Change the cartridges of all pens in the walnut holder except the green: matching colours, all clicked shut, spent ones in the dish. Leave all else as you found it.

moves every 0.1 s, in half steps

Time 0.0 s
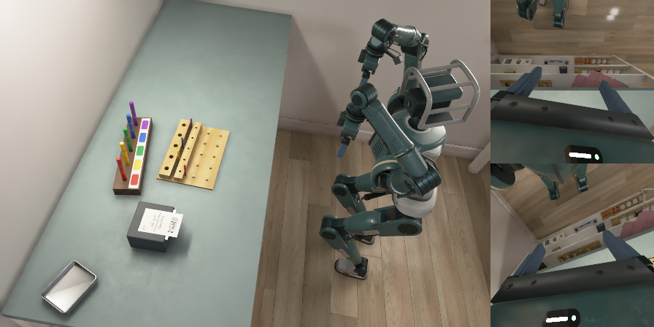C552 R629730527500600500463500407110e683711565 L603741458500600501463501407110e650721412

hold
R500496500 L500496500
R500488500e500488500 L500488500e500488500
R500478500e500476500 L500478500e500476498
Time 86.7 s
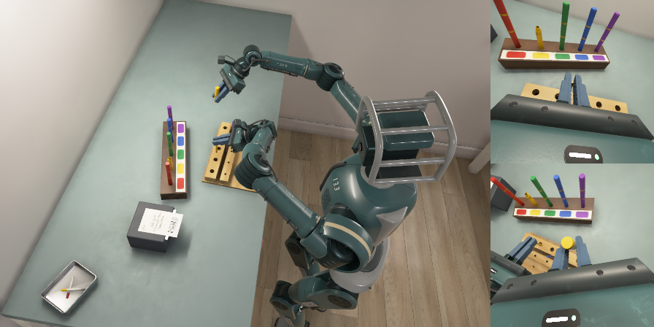C552 R491753520441577475461500592015e598726527 L492774484414549514517500599006e523716409

B513462535
B513462535
B513462535
B513462535
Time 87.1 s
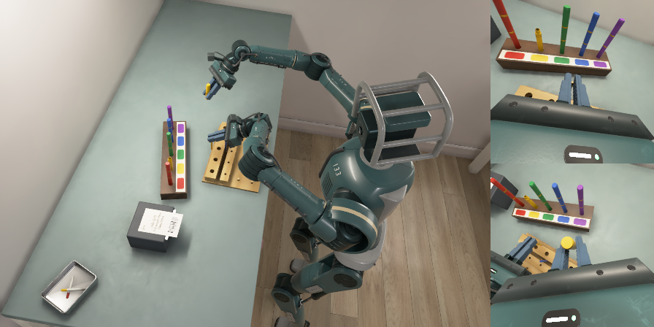C552 R482754523444577469451500587015e588726541 L487774488413549505506500600006e526716416

B512463534
B512465532
B511468529
B510470527
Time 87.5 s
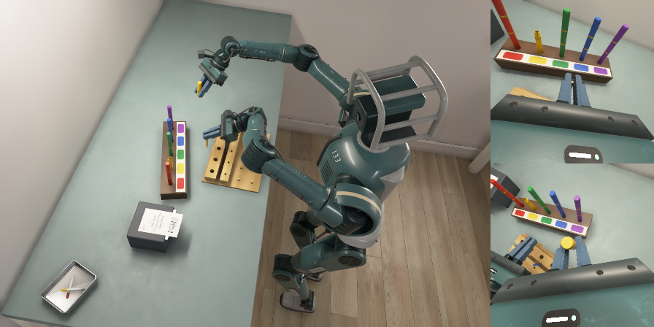C552 R475754525448577464443500582015e577726553 L483774490413549497497501600006e527716422

B509473525
B508476522
B507480518
B505484514
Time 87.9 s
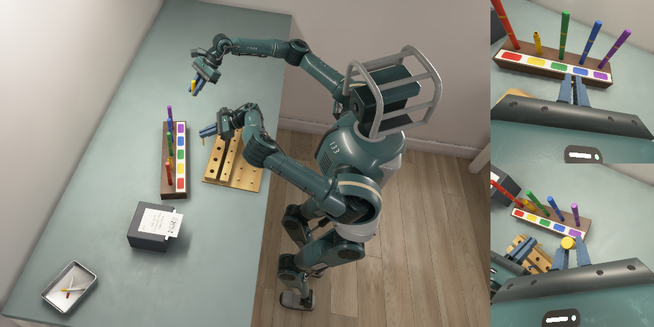C552 R469754526450577461438500579015e569726561 L479774492413549492491501600006e528716427

B504489511
B502493507
hold
hold
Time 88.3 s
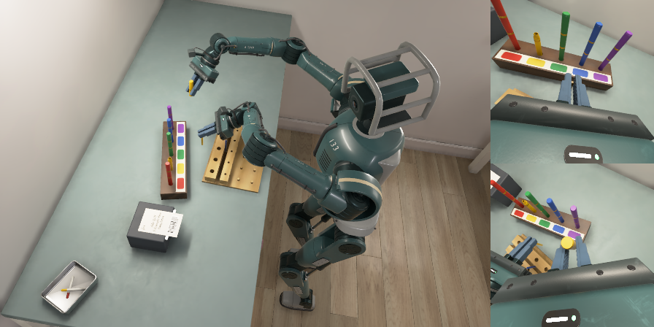C552 R468754526450577460437500578015e567726563 L479774492413549490489501599006e529716429

hold
hold
hold
hold
L494488494500504500500
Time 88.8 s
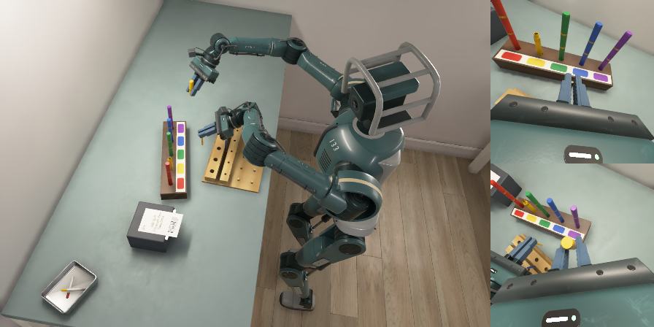C552 R468754526450577460437500578015e567726563 L479774492413549491489501599006e529716429

R500500498 L485474487500510500500
R501500490500498500500 L475452473500520500500
R503500476500496500500 L464436464500526500500
R503498452500490500500 L456436456500532498500
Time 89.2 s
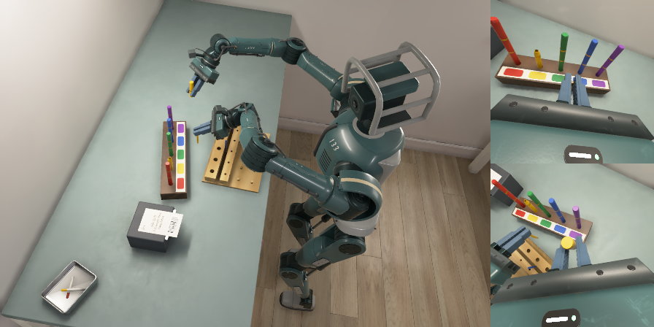C552 R468754524451577459436500577015e566726563 L474765487413549501502501600006e527709417

R504498428500486500500 L451450452500534498500
R507500409500482500500 L451472451500536500500
R509500401500482500500 L453490450500536500500
R509500399500480500500 L453500452500536500500e503504412
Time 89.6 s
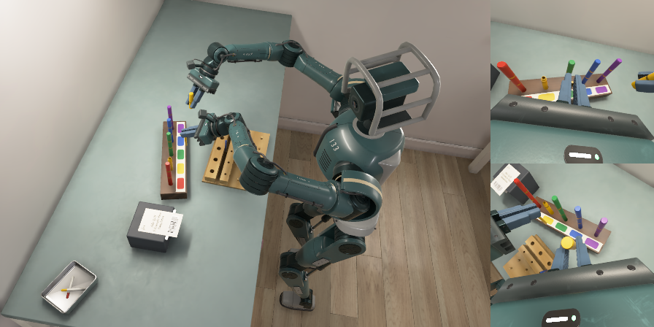C552 R469753506456577454428500569015e562726558 L463758477416550523528501596006e526706395

R509500397500480500500 L451500452500534500500
R507500404500482500500 L456500454500534500500
R508500415500484502500 L460500458500532500500
R505500442498488502500 L470500470500524500500
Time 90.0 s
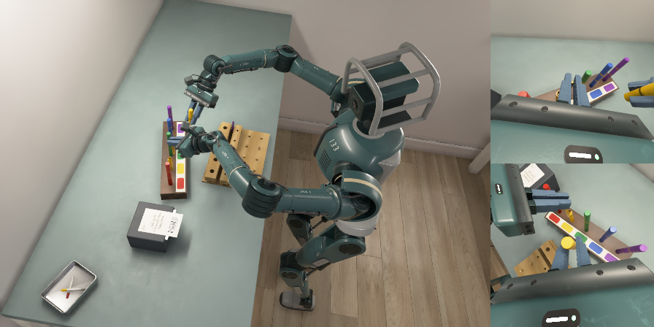C552 R471753486462577449419499559015e556726549 L454758468425550543550501587006e527707380

R502500466498492500500 L481500481500514500500
R501500486 L492500492500506500500
L496500498
hold
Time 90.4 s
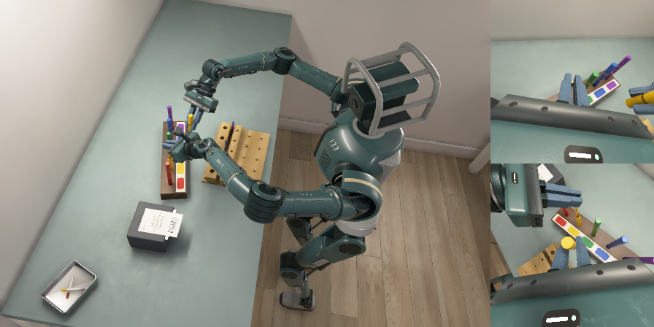C552 R471753481464577447417500556015e554726547 L451758465428550548556501583006e528707377

hold
hold
hold
L502502500
L502506502
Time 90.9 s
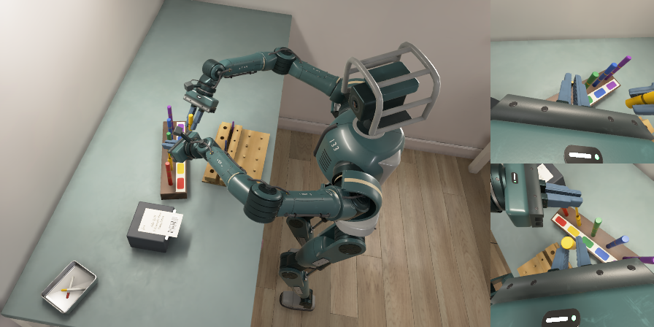C552 R471753481464577447417500556015e554726547 L451758465428550548556501583006e528707377

L500514502
L500520500
L500520500
L500514500
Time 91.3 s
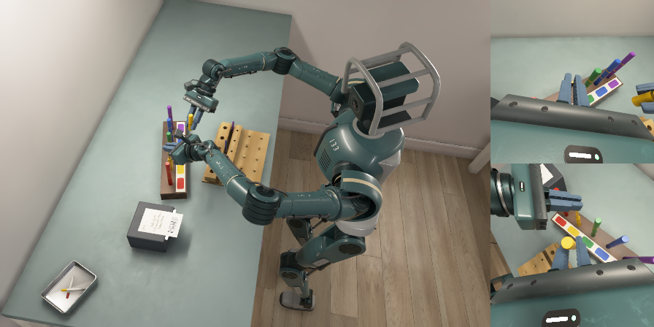C552 R471753481464577447417500556015e554726547 L451762465428550548556501583006e527710377

L500506500
hold
hold
L500510500
L500522500
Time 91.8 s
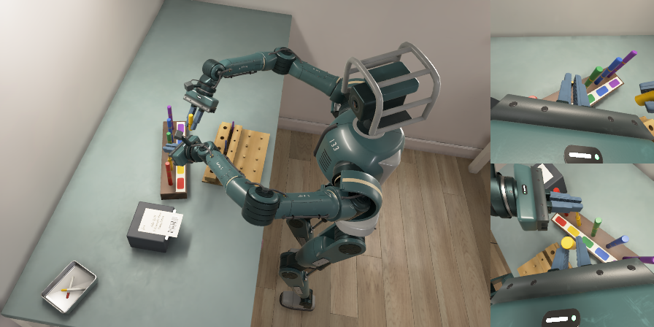C552 R471753481464577447417500556015e554726547 L451764465428550548556501583006e527711377

L500538500
L500548500
L500544500
L500530500
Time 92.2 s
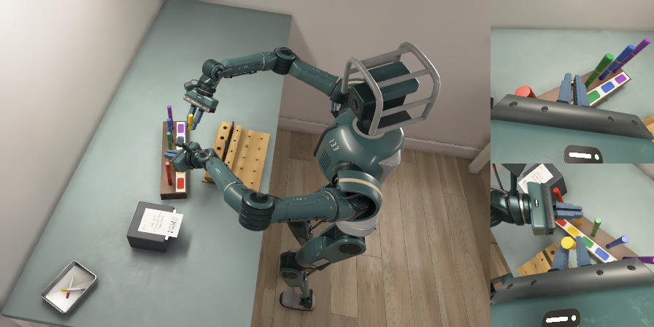C552 R471753481464577447417500556015e554726547 L451773465428550548556501583006e525717377

L500514500
hold
hold
L500500500500500500524
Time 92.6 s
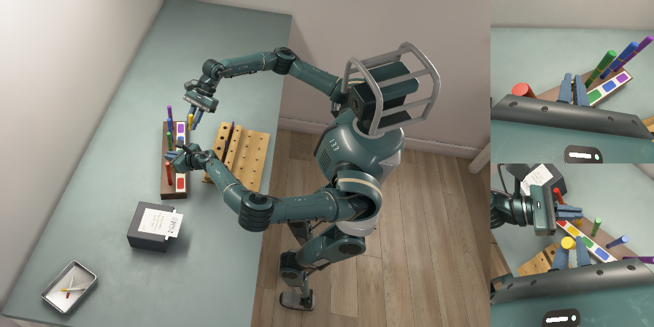C552 R471753481464577447417500556015e554726547 L451774465428550548556501583007e524719377

hold
hold
hold
hold
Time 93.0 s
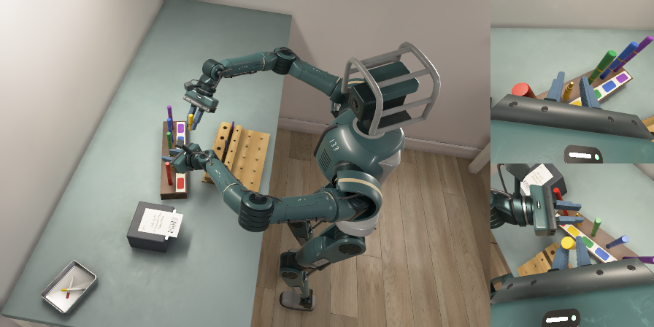C552 R471753481464577447417500556015e554726547 L451774465428550548556501583030e524719377

hold
hold
R498502498502502500500
R496502494502504500500 L504500498
R491508484502510498500 L513502489
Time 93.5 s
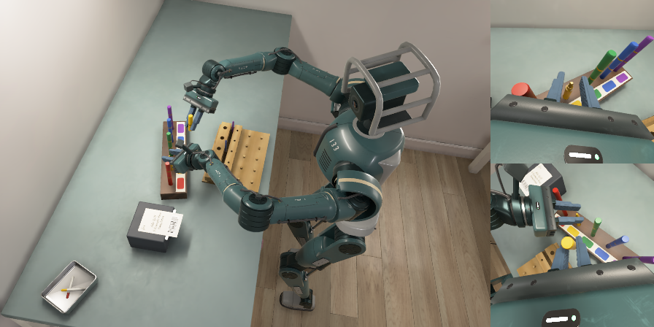C552 R471754481463577448418499557015e554726546 L452774465428550548556501583030e524719377

R485516475504518498500 L525506481502500504500
R480526461506524496500 L537516474507500510500
R475536453506530496500 L541526472511502515500
R473540451506530496500 L533526476515502521500
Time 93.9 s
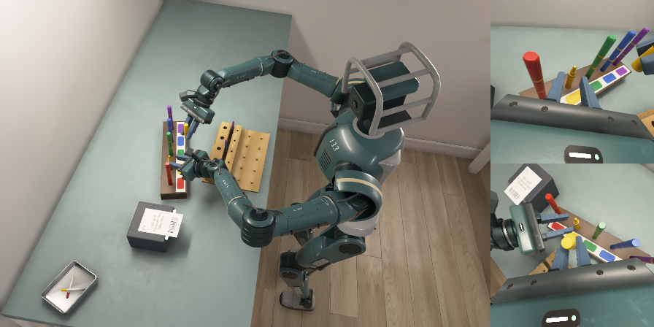C552 R467759473458580457428500570015e551724539 L459777460425543550556501583030e526727367

R476536457506528496500 L519526487515500521500
R482526471504522498500 L510518495511500515500
R489516483502514500500 L502510500507500510500
R496508492 L500504500
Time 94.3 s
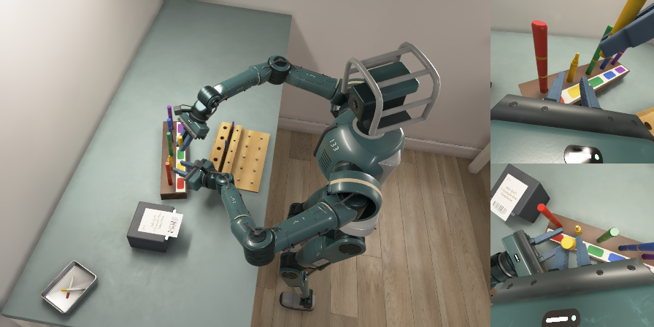C552 R462765466453582467440499580015e548724530 L461781459421530554556500583030e528739362

L500502500
hold
hold
hold
R494502498
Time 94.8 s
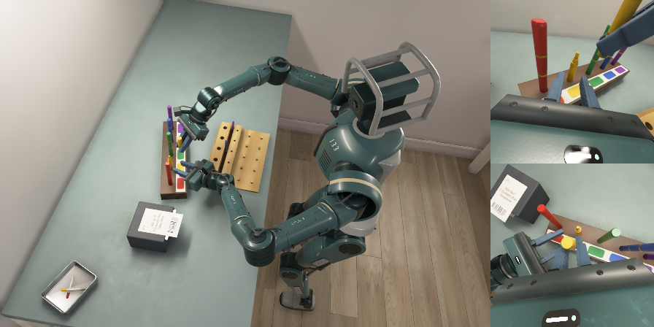C552 R462765466453582467441499581015e548724529 L462781459421530554556500583030e529739362

R486506497
R472510491
R459514488
R459514488
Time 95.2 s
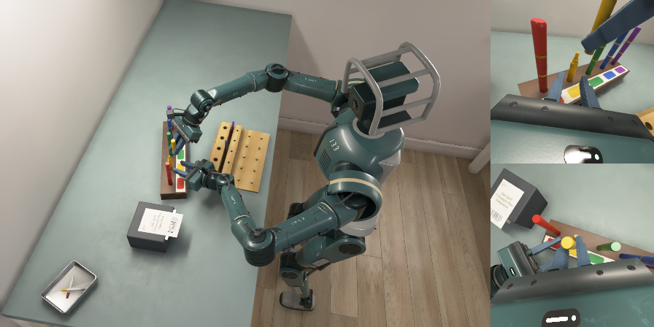C552 R456768464454582467441499580015e546726522 L462781459421530554556500583030e528739362

R465512490
R478512495
R490516497
R496522500
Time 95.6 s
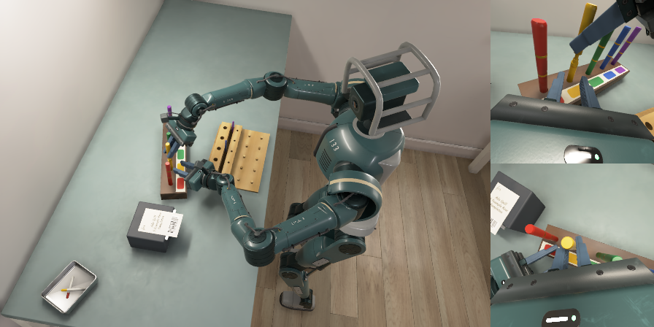C552 R452771463453582467441499580015e545729514 L462781459421530554556500583030e528739362

R498528500
R500524500
R502516500
hold
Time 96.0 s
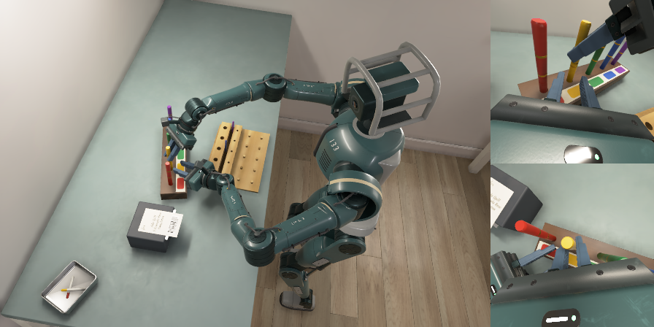C552 R452775463453582467441499581015e545732515 L462781459421530554556500583030e528739362

R500502500
hold
hold
R500500500
R500504500
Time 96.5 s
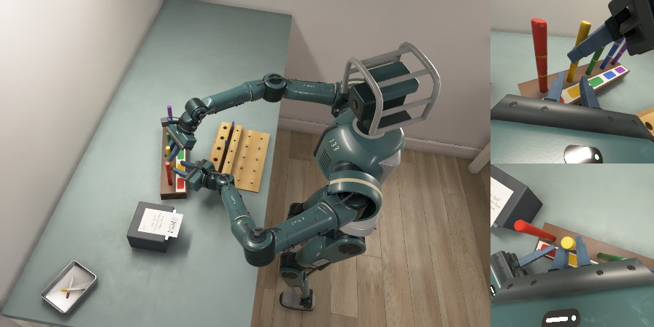C552 R452775463453582467441499581015e545732515 L462781459421530554556500583030e528739362

R500510500
R500516500
R500524502
R500528502
